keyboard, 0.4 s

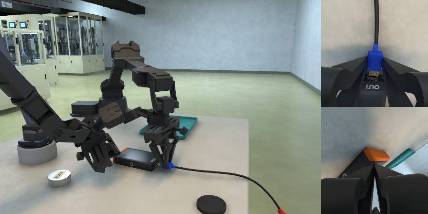R -117 276 626, 49 55 67, -46 -49 74, 0. L 11 288 586, 4 100 -4, -40 -2 -92, 19. Camera 309, 0 24 97, 100 1 0

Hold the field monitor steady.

L> f4 w1 e1 x5
